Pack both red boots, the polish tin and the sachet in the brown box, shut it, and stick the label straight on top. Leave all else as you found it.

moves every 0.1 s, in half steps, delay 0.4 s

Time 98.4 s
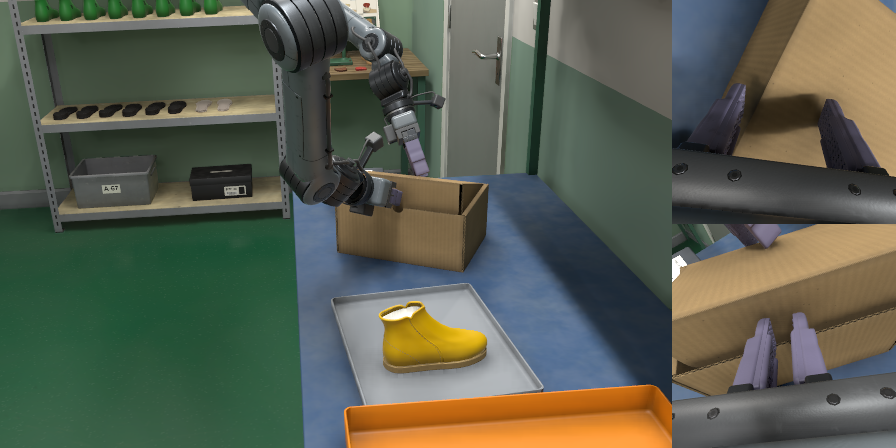C524 R521629580551544574583500444018e486534490 L540631616530586458492459409068e476538697

R481454463 L496516498507500499500
R487462473 L496514500
R493478487 L497512501
R497494496
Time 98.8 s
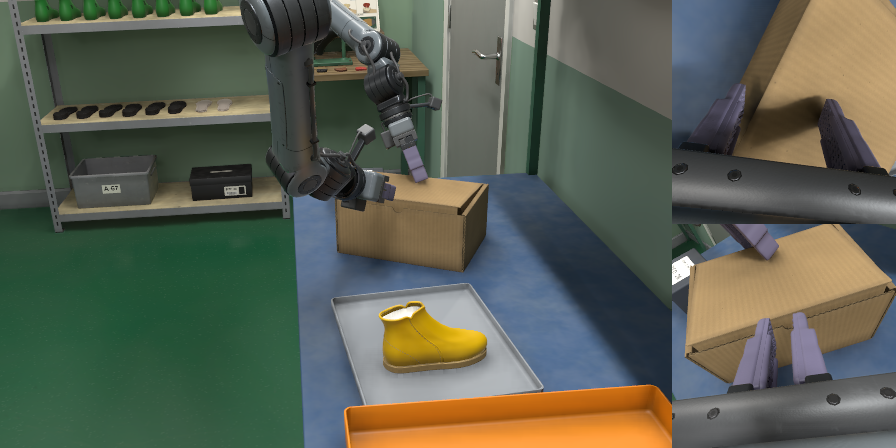C524 R517621571551544574582500443018e480526482 L540634616534588467490469406068e477539694

hold
R500500500
L497508505
L497488523501496498500
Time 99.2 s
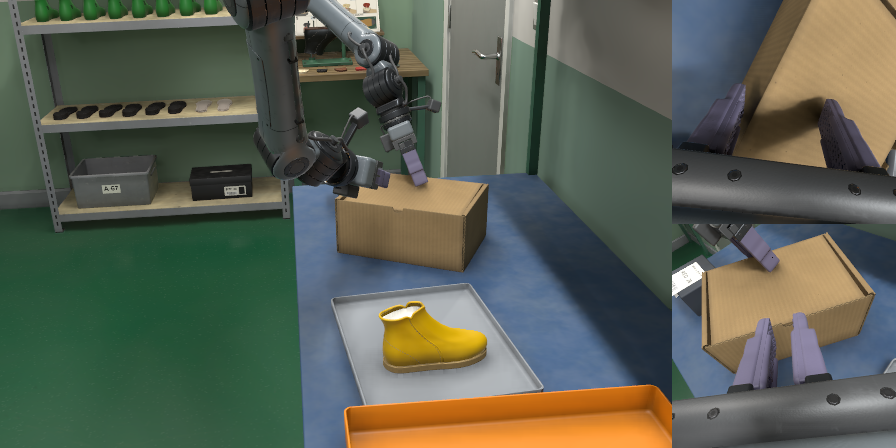C524 R515613565551544574582500443018e476518475 L540635615535589469490471405068e477539693

L493466546497490496500
L474466554490480493500
L448480551482468491500
L426496545477462488500
